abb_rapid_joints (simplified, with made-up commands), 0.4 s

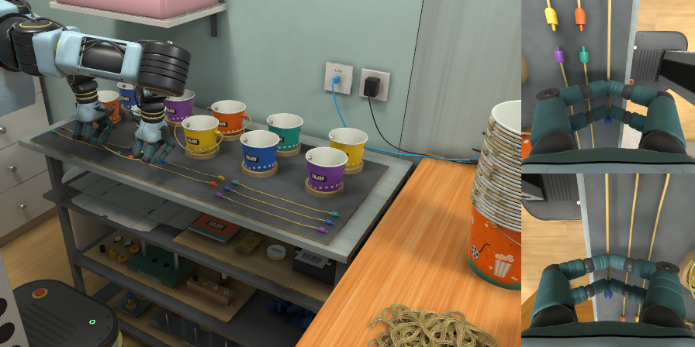R joints 90 82 -122 131 -109 63 -127, 318 -278 49, 0 9 -100, 100 0 0, 0, tips 19 -4 111, 19 7 111, -19 7 110, -19 -7 110. L joints 83 6 -111 104 -103 66 -79, 318 -66 49, 0 -9 -100, -100 0 0, 0, tips 19 4 110, 19 -7 111, -19 -7 110, -19 7 110. Torso joints 647. Base. Camera -577 -1138 707, 75 44 -50, 51 -86 1
T_ROB_R: MoveAbsJ [90.2,81.6,-122.1,131.1,-108.9,62.5,-127.1], v10, fine, tool0;
T_ROB_R: g_MoveTo 0.0;
T_ROB_R: Set_thumb [18.6,-3.9,110.9];
T_ROB_R: Set_index [18.6,6.9,111.4];
T_ROB_R: Set_middle [-18.6,6.7,109.7];
T_ROB_R: Set_ring [-18.6,-6.6,109.7];
T_ROB_L: MoveAbsJ [83.5,6.4,-110.8,104.0,-103.1,65.8,-78.6], v10, fine, tool0;
T_ROB_L: g_MoveTo 0.0;
T_ROB_L: Set_thumb [18.6,3.8,110.2];
T_ROB_L: Set_index [18.6,-7.2,110.8];
T_ROB_L: Set_middle [-18.6,-6.6,109.5];
T_ROB_L: Set_ring [-18.6,7.2,109.5];
Set_torso [647.1];
Set_base [0.0,0.0,0.0];

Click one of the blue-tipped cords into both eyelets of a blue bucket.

T_ROB_R: MoveAbsJ [90.9,83.8,-119.8,136.5,-112.8,63.0,-108.9], v60, fine, tool0;
T_ROB_R: Set_thumb [18.6,1.0,107.2];
T_ROB_R: Set_index [18.6,-1.0,105.6];
T_ROB_R: Set_middle [-18.6,2.0,106.3];
T_ROB_R: Set_ring [-18.6,-1.9,106.3];
T_ROB_L: MoveAbsJ [87.5,8.7,-111.0,111.5,-107.4,67.8,-72.7], v80, fine, tool0;
T_ROB_L: Set_thumb [18.6,-0.1,107.3];
T_ROB_L: Set_index [18.6,-0.2,105.9];
T_ROB_L: Set_middle [-18.6,-2.3,106.5];
T_ROB_L: Set_ring [-18.6,2.9,106.5];
Set_base [0.0,-0.1,0.0];
